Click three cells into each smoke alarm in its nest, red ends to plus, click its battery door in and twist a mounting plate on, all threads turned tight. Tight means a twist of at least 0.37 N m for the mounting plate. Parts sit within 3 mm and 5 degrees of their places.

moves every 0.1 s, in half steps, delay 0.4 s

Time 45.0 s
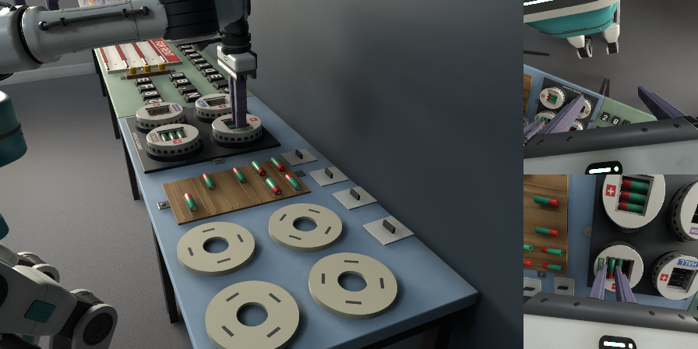C530 R484611498500600500462500592019e471533425 L368553524500600500419500559128e303501556

hold
hold
hold
R500506500
R500512500
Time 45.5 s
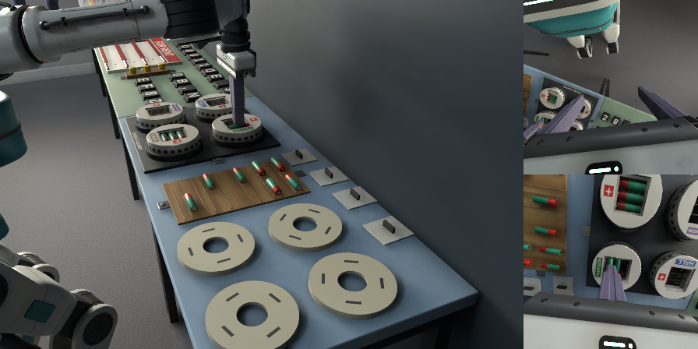C530 R483611499500600500462500592000e471532426 L368553524500600500419500559128e303501556

R500514500
R500514500
R501520498
R501522498
R501516498
hold
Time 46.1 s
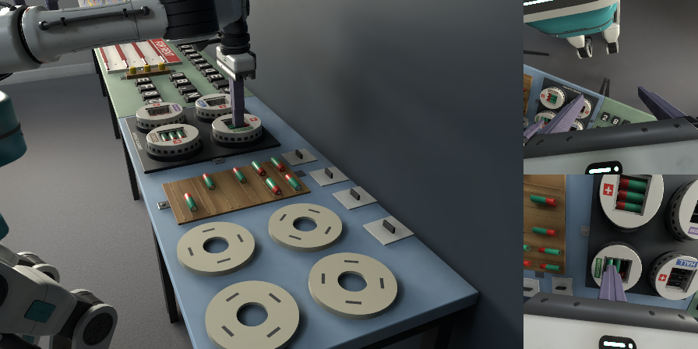C530 R483612499500600500462500592000e471533426 L368552523500600500419500559128e303501556

hold
R501492498
R504470493500504500500
R512464479502518501500
R520478463500532500526
R525492454500538500500
R525498454500538500500
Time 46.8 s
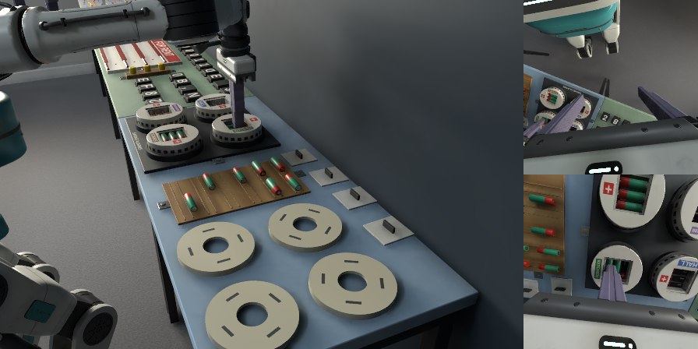C530 R484611499500600500462500593000e471533425 L369553524500600500419500559128e303501556

R525500454500538500500
R524502456500538500500e498500461
R522502455500538500500e497498466
R525504454500538500500
R525506454500538500500
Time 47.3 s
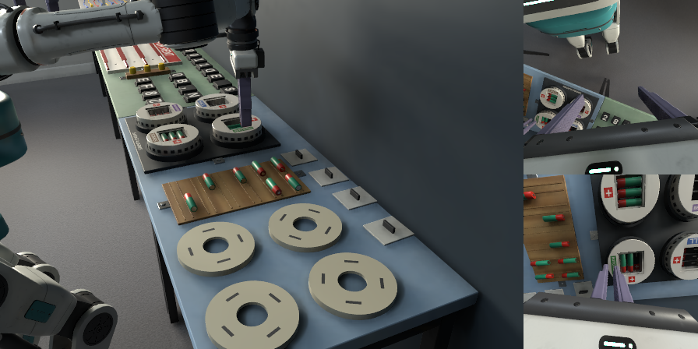C530 R490607488500600500492500600026e472533414 L368553524500600500419500559128e303501556

R525506454500538500500
R525508454500538500500
R525510454498538499500
R525510454497538501500
R524510456499538502500
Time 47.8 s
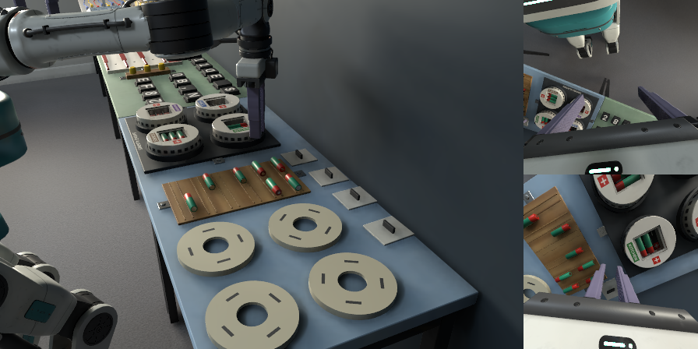C530 R496608476500600501529499596026e470534404 L368553524500600500419500559128e302501556

R525510454500538500500
R525510454500538500500
R525510454500538500500
R525510454500538500500
R525510454500538500500
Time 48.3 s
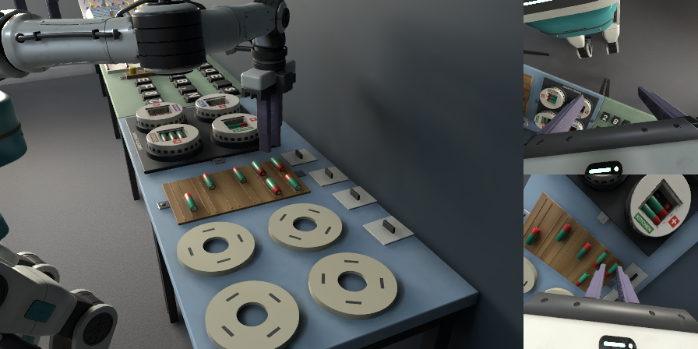C530 R503611463500600500562500579026e469536396 L368553524500600500419500559128e302501556

R523510458498536499500
R519508465498530499500
R515506474500522500500
R509504485500512500500
hold
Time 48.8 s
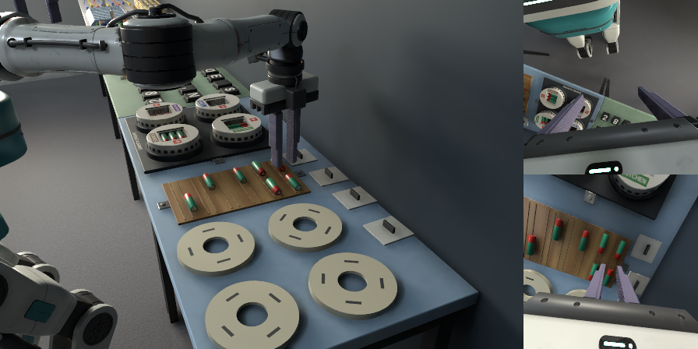C530 R510614450499600500586500551026e466538389 L368553524500600500419500559128e302501556

hold
hold
R500518500
R500534500
R500530500500502500500
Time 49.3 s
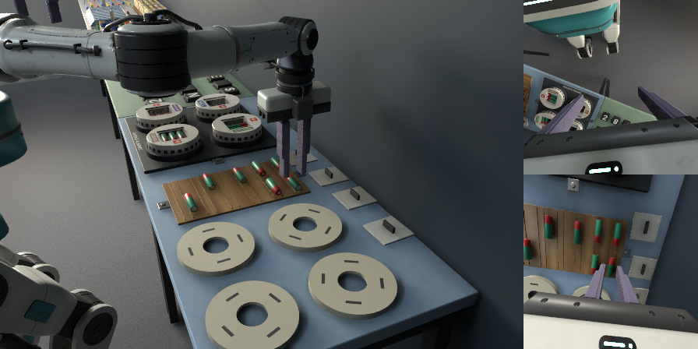C530 R513615446500600500592500538026e466539388 L368553524500600500419500559128e303501556

R500514500
R500504500
hold
R500500500500500500474
hold
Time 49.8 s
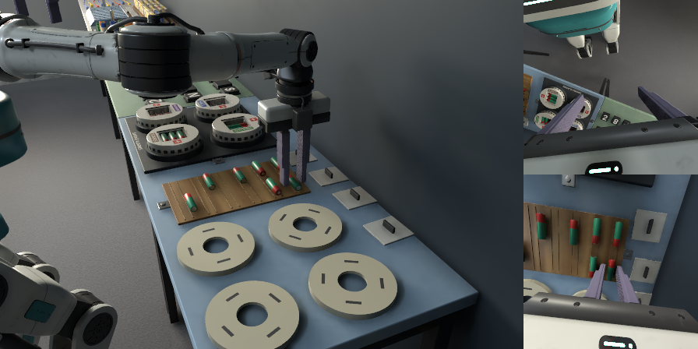C530 R513620446500600500593500538026e466540389 L368553524500600500419500559128e303501556

hold
hold
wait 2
R499496502
R496478507500504500500
R492460516500510500500
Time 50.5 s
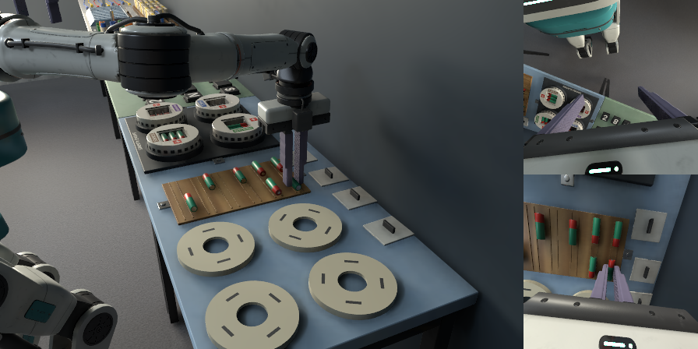C530 R513620446500600500593500538013e466540388 L368553524500600500419500559128e303501556

R484464530500522500500e503488511
R476478544500532500500e507482520
R473488549500536500500e509488524
R474490552500538500500
R474490552500538500500
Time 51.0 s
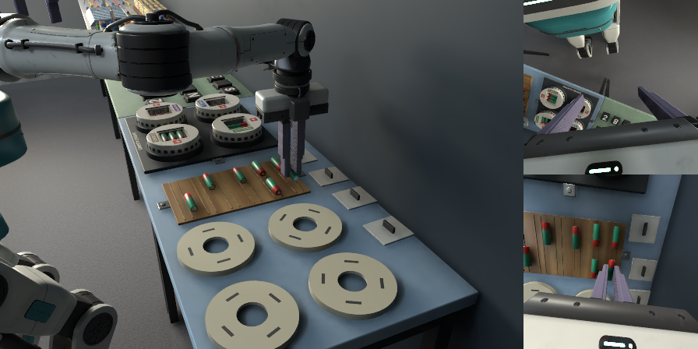C530 R510614451500600500597500526013e466538389 L368552524500600500419500559128e303501556

R474488552502538501500
R472488551502538501500
R472490551500536500500
R472490551500536500500
R474490552500538500500
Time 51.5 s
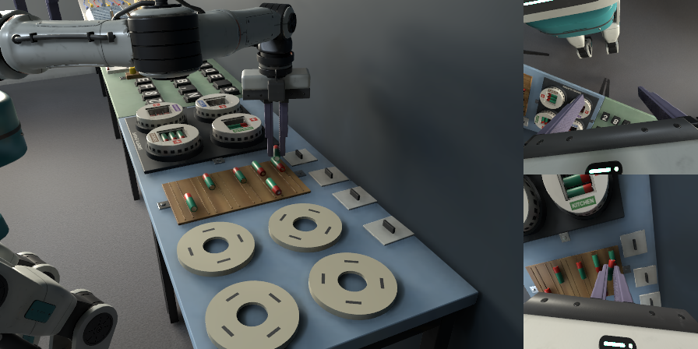C530 R504611463500600500600500494013e469535397 L368553524500600500419500559128e303501556

R474490552502538501500
R474490552502538501500
R472492551500538500500e503484541
R472496551500538500500
R474498552500538500500
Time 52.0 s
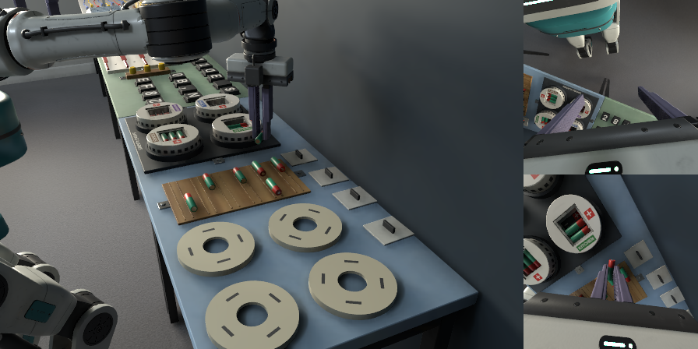C530 R496608478500600500591500459013e471533407 L368553524500600500419500559128e303501556

R475500550500536500500
R475500550500536500500
R472500551502538501500
R472500551501538498500
R475502550501536498500
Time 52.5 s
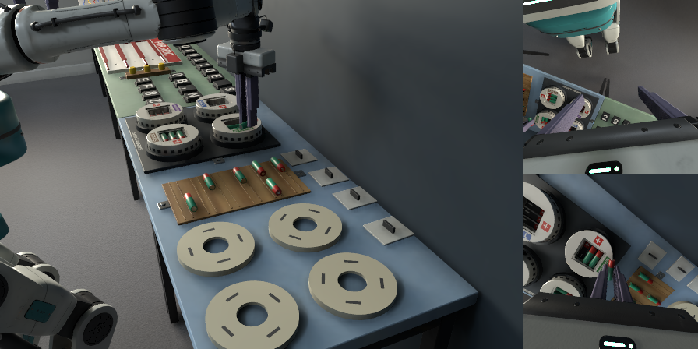C530 R488607492500600500571500429013e471530419 L368553524500600500419500559128e303501556

R480502542500530500500
R484500530502522501500
R491498515502512501500
hold
hold
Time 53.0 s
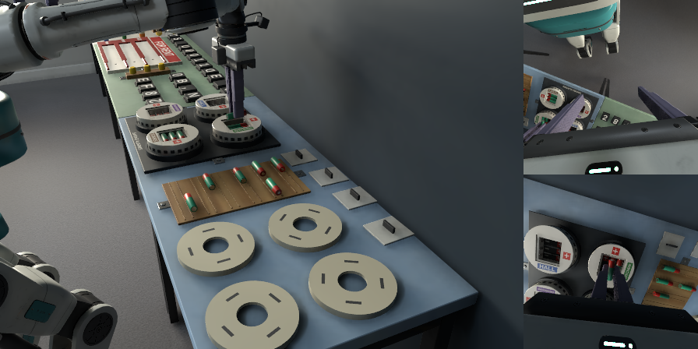C530 R481607505500600500543500410013e470529432 L368553524500600500419500559128e303501556

hold
hold
R501514498
R501524498
R501520498
R501510498500500500510
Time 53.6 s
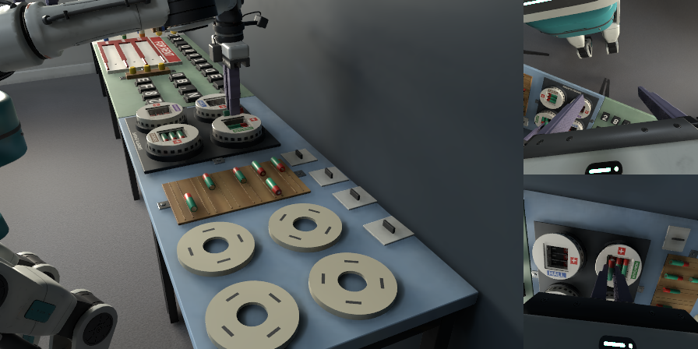C530 R480607507500600501538501408013e470529433 L368553524500600500419500559128e303501556

R500504500500500500506
hold
hold
hold
R502498497
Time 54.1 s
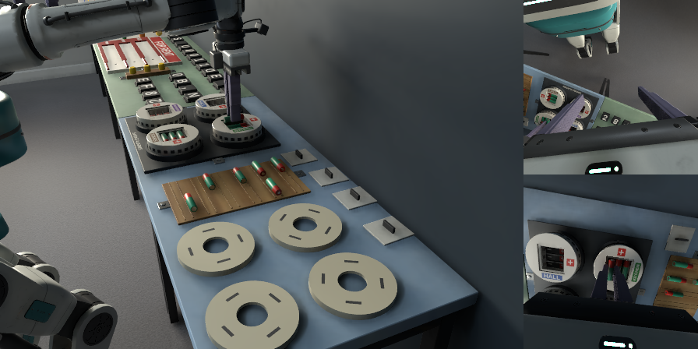C530 R480611507500600500539501408014e470531433 L368553524500600500419500559128e303501556

R501496494500500500481
R500496496
hold
hold
hold
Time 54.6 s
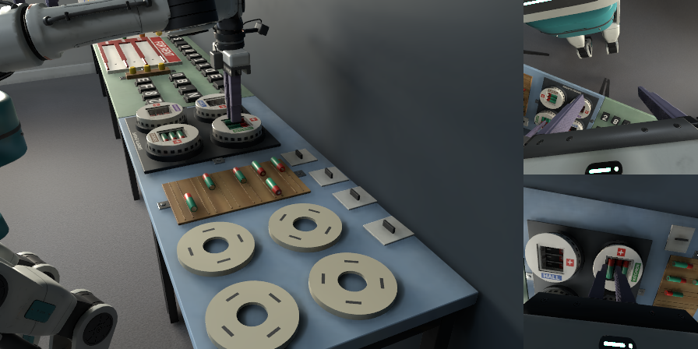C530 R481611506500600500539501408000e470531432 L368553524500600500419500559128e303501556

R500506500
R500514500e500500504
R500514500e500500504
R501514498e500502500
R501520498
R501522498
R501520498
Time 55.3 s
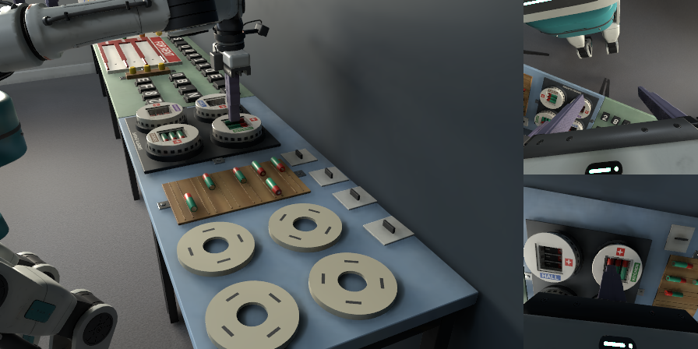C530 R480612506500600501539501408000e470531433 L368552523500600500419500559128e303500556

hold
hold
R502492497498500499500
R503470490498496499500
R510464476500482500500
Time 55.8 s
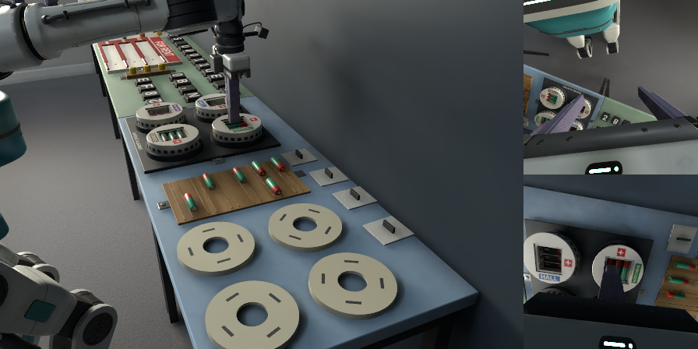C530 R480613506500600501539501408000e470531433 L368552523500600500419500559128e303501556

R515478455500470500526
R518492446500464500500
R519500444500462500500
R518500446500462500500
R518500446500462500500
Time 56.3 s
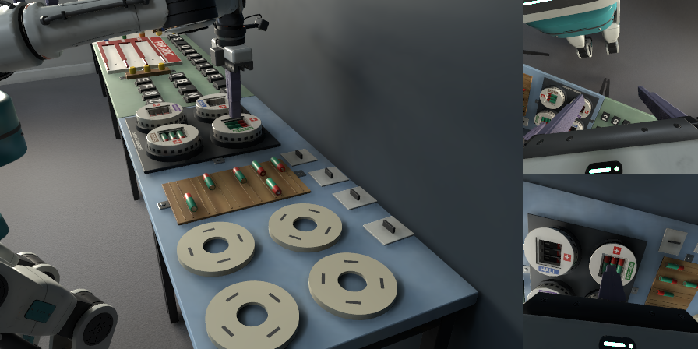C530 R482607501500600500550500413000e471529427 L368553524500600500419500559128e302501556

R518500446500462500500
R518502446497462501500
R518504446497462501500
R518506446500462500500
R519508444500462500500
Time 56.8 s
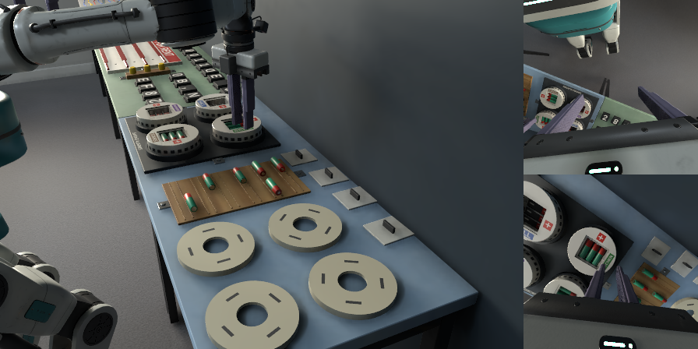C530 R488607486500600501578500437026e471532412 L368553524500600500419500559128e302501556

R519508444500462500500
R518510446500462500500
R518510446498462499500
R518510446498462499500
R518512446499462502500
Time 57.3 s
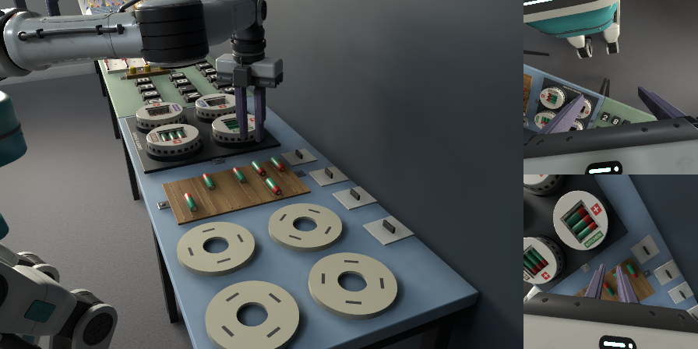C530 R493609470500600501595500469026e469535399 L368553524500600500419500559128e302501556

R518512446500460500500
R518510446500460500500
R518510446500462500500
R517510447498464499500
R515508455498470499500
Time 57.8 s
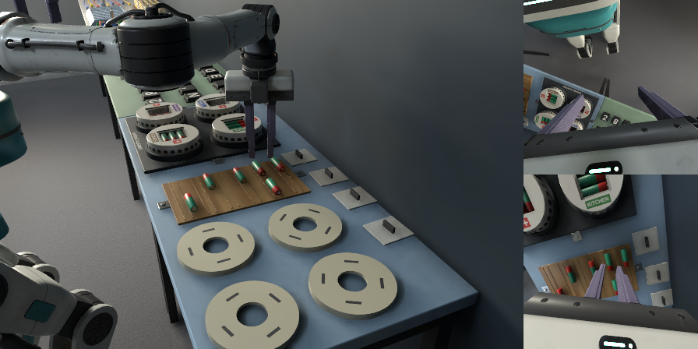C530 R498612455500600501600500506026e465538387 L368553524500600500419500559128e302501556

R512506468500478500500
R506504482500488500500
hold
hold
R502520501
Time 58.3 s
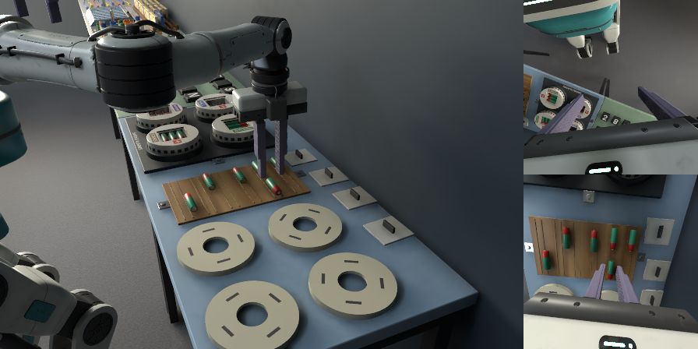C530 R503614443500600500593500536026e461541379 L368553524500600500419500559128e302501556

R503536499500498500500
R501530498
R500514500
hold
hold
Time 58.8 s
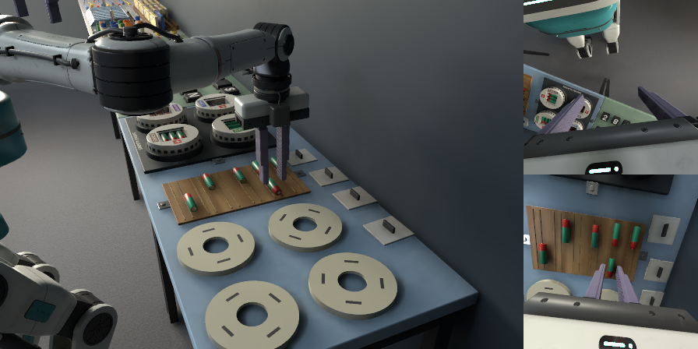C530 R503618442500600500593500538026e462541380 L368553524500600500419500559128e303501556

R500500500500500500474
hold
hold
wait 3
R499496502
R498478508
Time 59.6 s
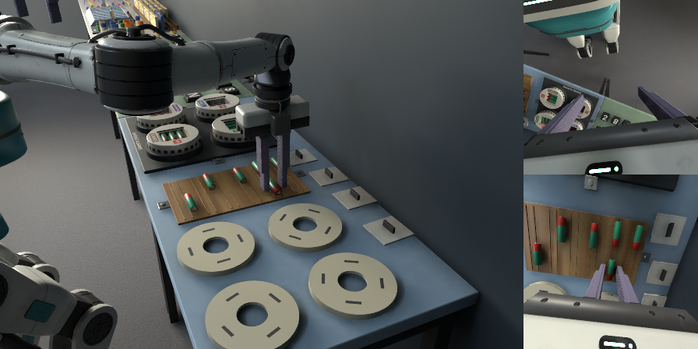C530 R503620442500600500592500538022e462541380 L368553524500600500419500559128e303501556

R492460521
R479460555
R469472586e527476556 Le500500500
R466480601e531470570
R466478601500502500500
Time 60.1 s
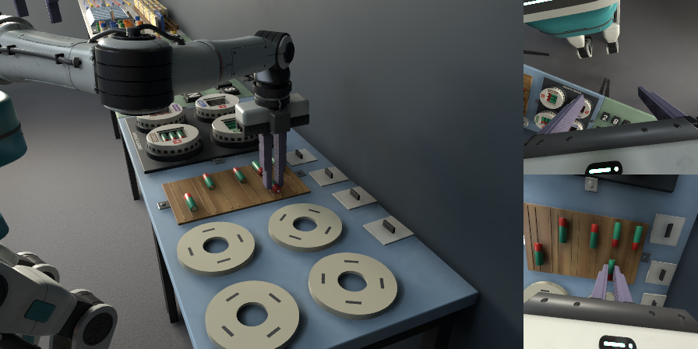C530 R503617443500600500592500538013e462541380 L368553523500600500419500559128e303501556

R462482598
R463482601
R463486601
R463490601
R464496602e502480590
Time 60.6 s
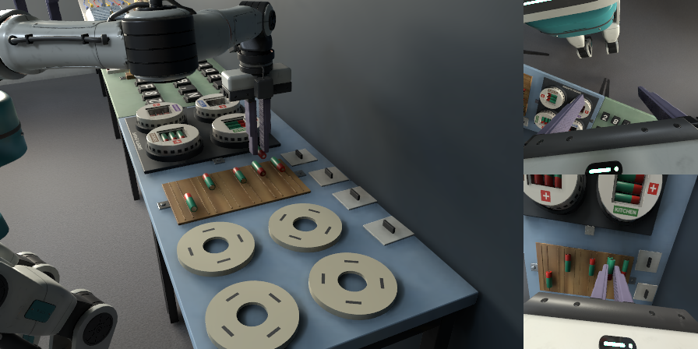C530 R494609467500600499593500537013e469534399 L368553524500600500419500559128e303500556

R464500602
R464500602
R463500601
R463500601
R464500602
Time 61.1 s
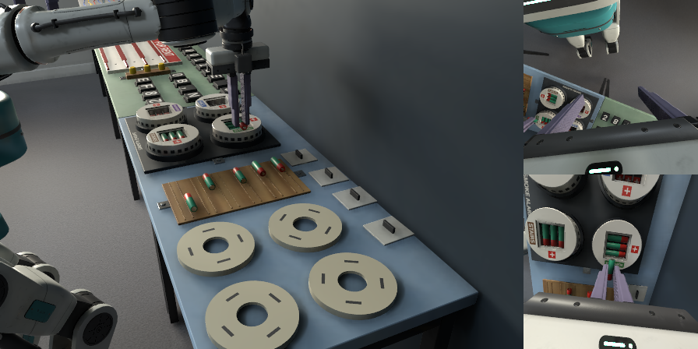C530 R483607495500600499593500537013e471529425 L368553524500600500419500559128e303501556

R463500604
R464500600
R471500580
R480500558
R490500532
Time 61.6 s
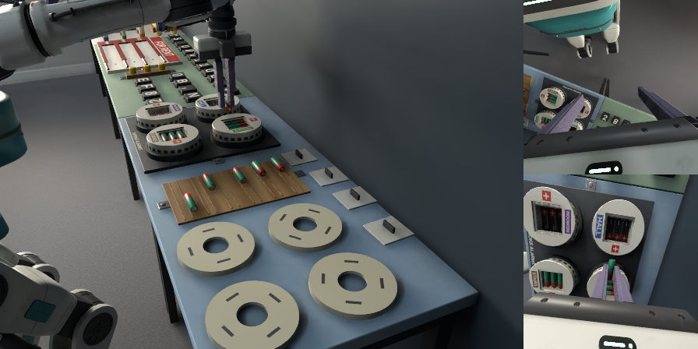C530 R473607524500600499593501537013e463531453 L368553524500600500419500559128e303500556

hold
hold
hold
hold
hold
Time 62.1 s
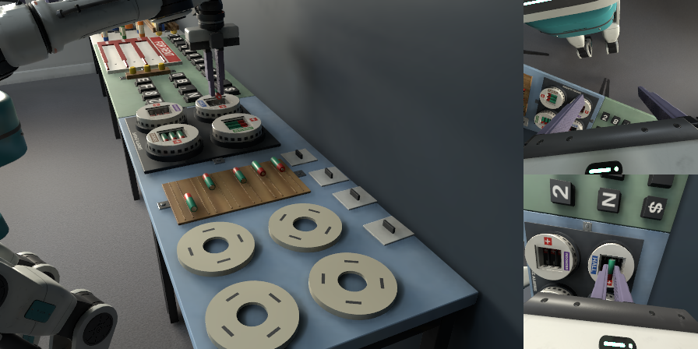C530 R467607540500600500593500537013e455533466 L368553524500600500419500559128e303501556

R501522498
R502540497
R504534498
R503514499500500500510
R500504500500500500506
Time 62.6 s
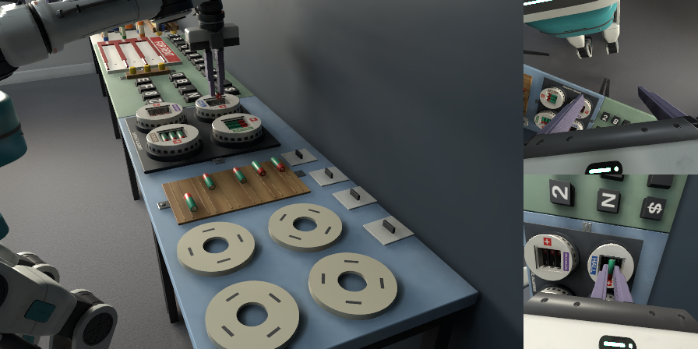C530 R467609540500600500593500537013e456534466 L368553523500600500419500559128e303501556

hold
hold
R500498500
R498488499
R498480499500500500481
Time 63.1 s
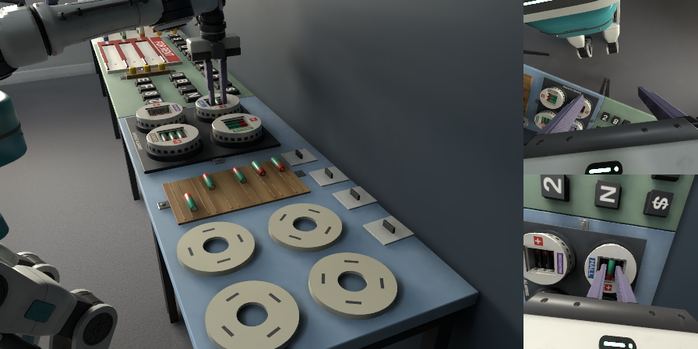C530 R468614540500600500593500537023e456536466 L368553524500600500419500559128e302501556

R500484500
hold
hold
R500502500
R500508500
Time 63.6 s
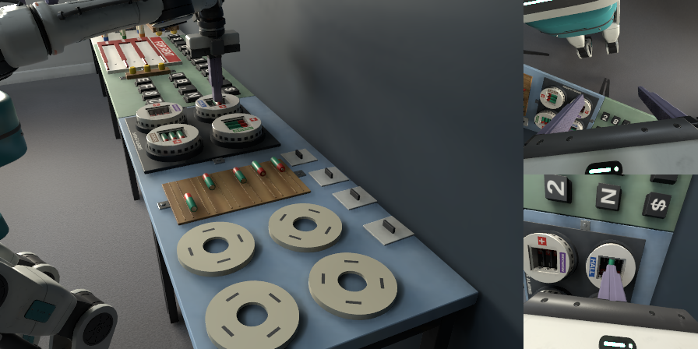C530 R467611539500600500593500537000e456534466 L368553524500600500419500559128e303501556

R500512500
R500514500
R500514500
R500518500
R500520500
hold
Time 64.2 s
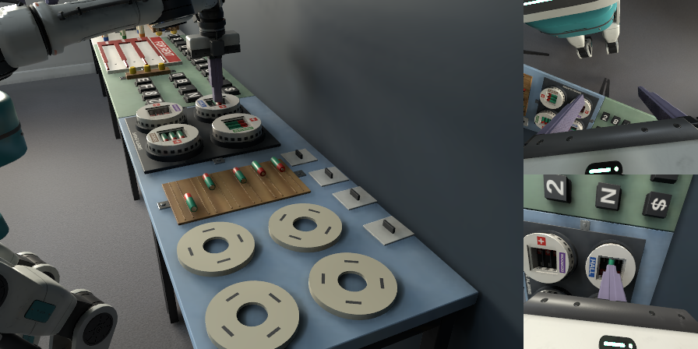C530 R467612539500600500593500537000e456535466 L368553523500600500419500559128e303501556

R500516500
hold
hold
R500494500
R504474493
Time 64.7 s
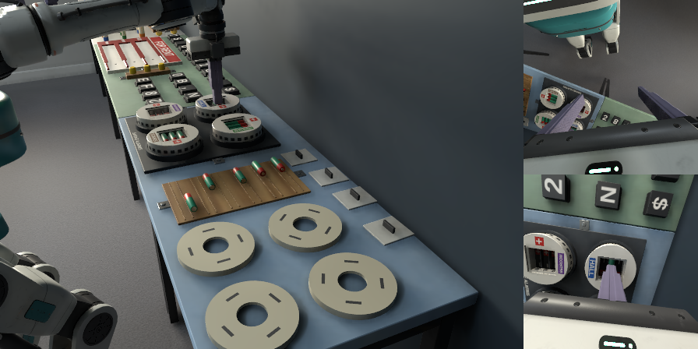C530 R467613539500600500593500537000e456536466 L368552523500600500419500559128e303501556

R518466466e523470462
R533474433500500500526
R544488415
R547498409
R547500407
R545500408500498500500
R547500409
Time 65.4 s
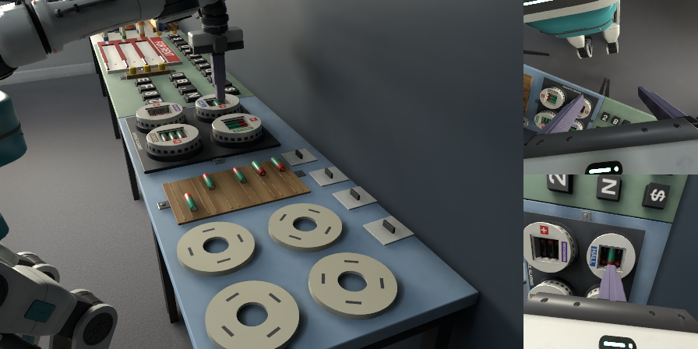C530 R472607530500600500593500538000e463530453 L368552523500600500419500559128e302501556

R548500408
R547500407
R545502408
R545506408
R547512409e497508431
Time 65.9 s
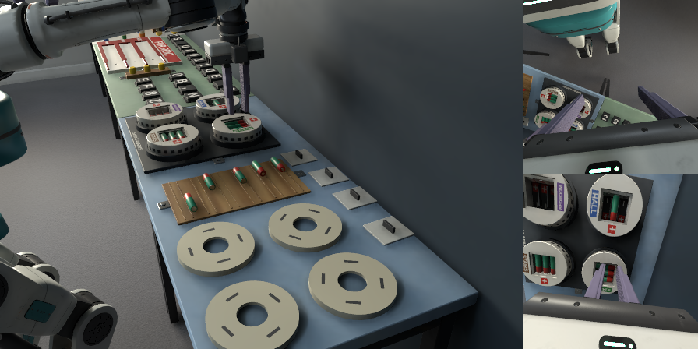C530 R486607504501600501592499538026e471531428 L368553524500600500419500559128e302501556

R546520411e494508436
R542528413
R535526430
R524520452
R513510475
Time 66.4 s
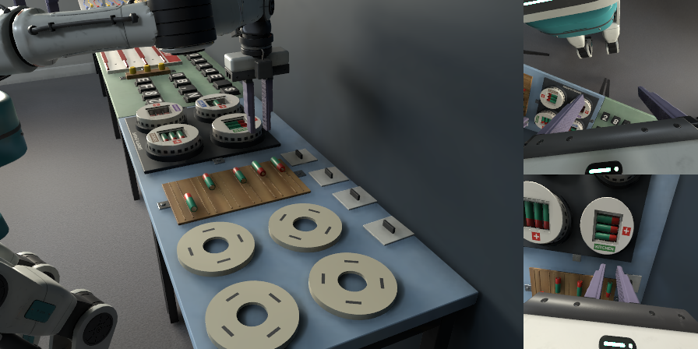C530 R499609479500600501592499538026e471533407 L368552524500600500419500559128e302500556

R505504491
hold
hold
R500520500
R503536499500502500500
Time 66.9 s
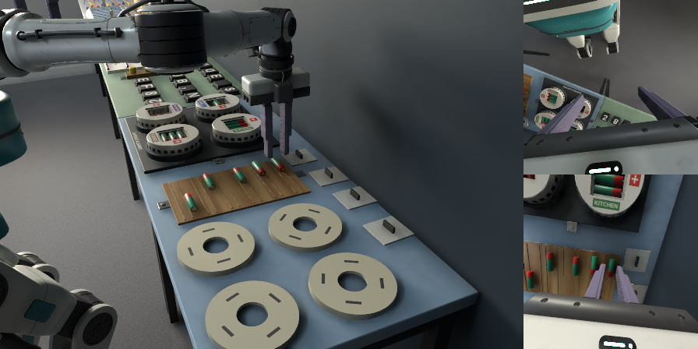C530 R505614465500600500592500538026e470536399 L368553524500600500419500559128e302500556

R503530499
R500514500
hold
hold
R500500500500500500474
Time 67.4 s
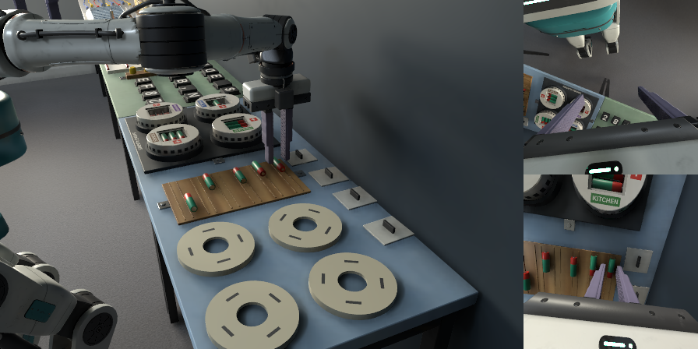C530 R506619465500600500593500538026e470537400 L368553524500600500419500559128e303500556

hold
R500500500
hold
hold
hold
R500496500
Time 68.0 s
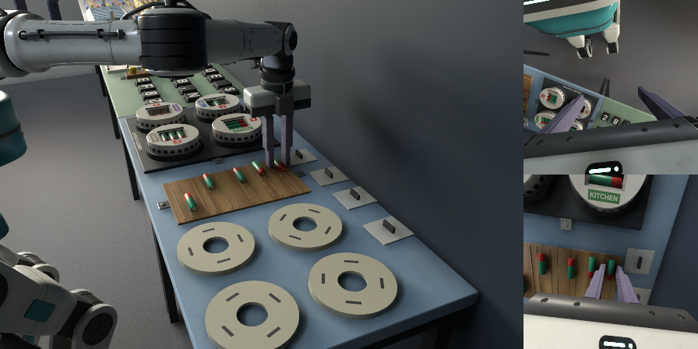C530 R506620465500600500593500538014e470537400 L368553524500600500419500559128e303500556

R498478503
R495460513
R483456541
R470462570
R462468587e509478566
R460474590e506478571
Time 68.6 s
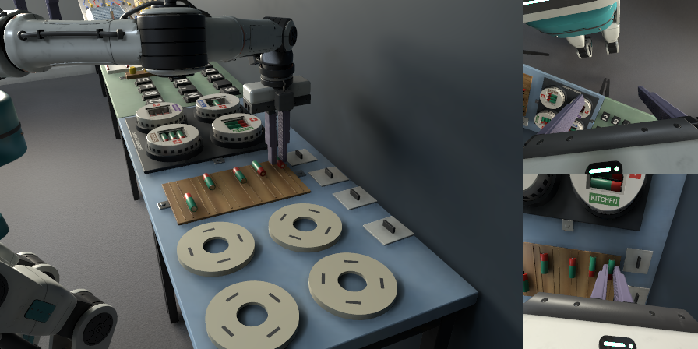C530 R505616466500600500593500537013e470536400 L368553523500600500419500559128e303500556

R460480590e503482574
R460490590e499486576
R459496592
R459500592
R458500594
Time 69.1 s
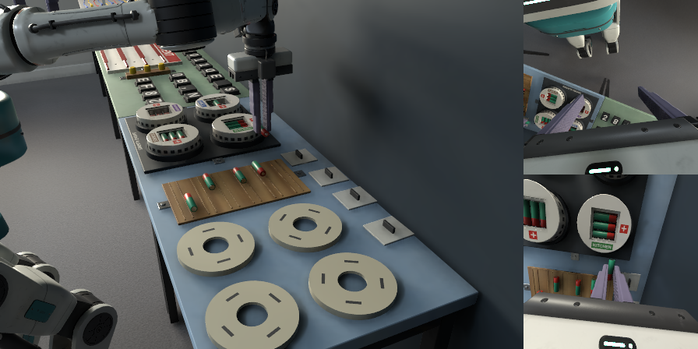C530 R495607488500600500593500538013e471531418 L368553524500600500419500559128e303501556

R460500595
R461502593
R459500592
R459500592
R463500590
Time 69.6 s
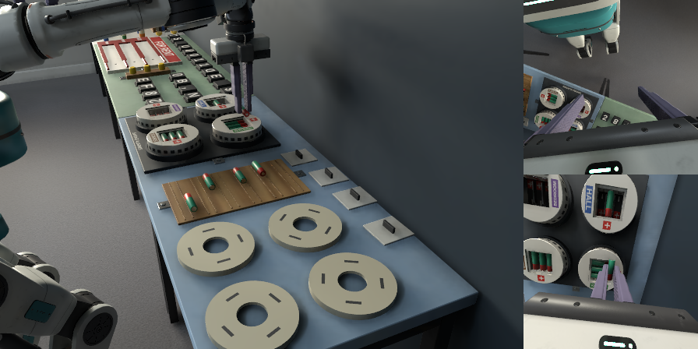C530 R483607517500600499593500537013e468530441 L368553524500600500419500559128e303501556

R469502572
R476500551
R489500526
R498500508
hold
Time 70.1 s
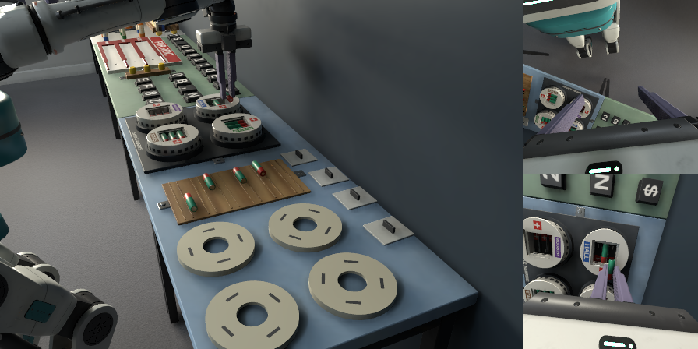C530 R473607538500600499593500538013e456533465 L368553524500600500419500559128e303501556

hold
hold
hold
hold
R502498501
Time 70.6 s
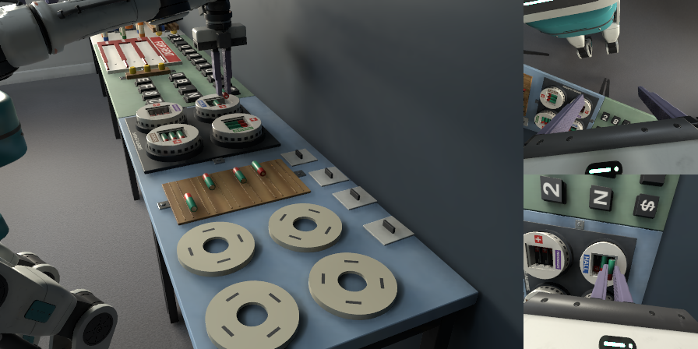C530 R472607541500600500593500538013e454534468 L368553524500600500419500559128e303501556

hold
R500500500
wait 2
R500512500500498500500
R500524500
R500522500
R500512500500500500510
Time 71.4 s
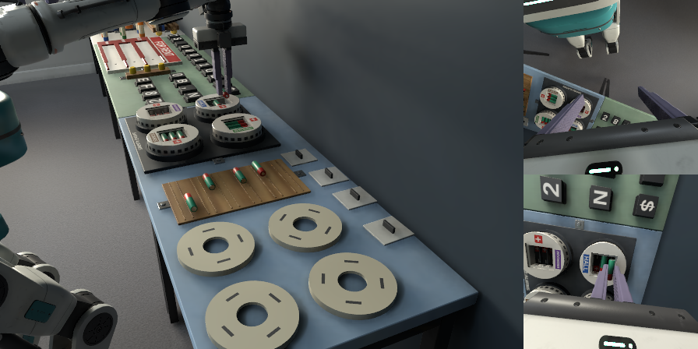C530 R472607541500600500593500538013e454534468 L368553524500600500419500559128e303501556

R500504500500500500506
hold
hold
hold
R497496498
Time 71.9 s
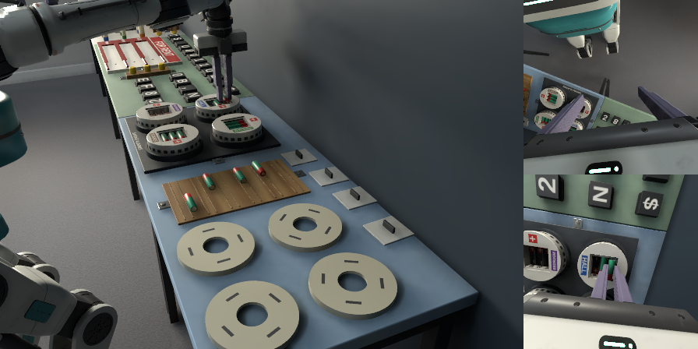C530 R472611541500600500592500538013e454536469 L368553524500600500419500559128e303501556

R493494496500500500481
hold
hold
hold
R500502500
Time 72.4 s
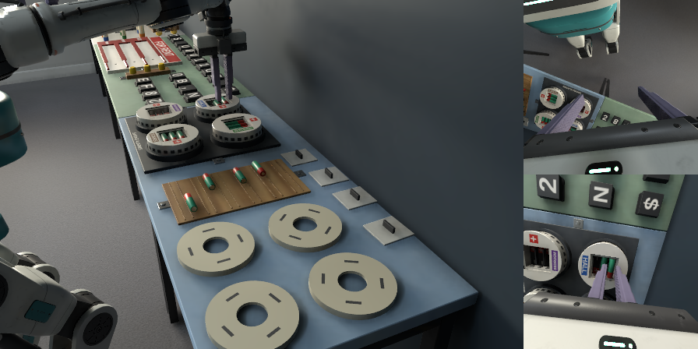C530 R471611541500600500592500538000e454535468 L368553524500600500419500559128e303501556

R500508500
R500512500
R500514500
R500514500
R500518500
R500522500
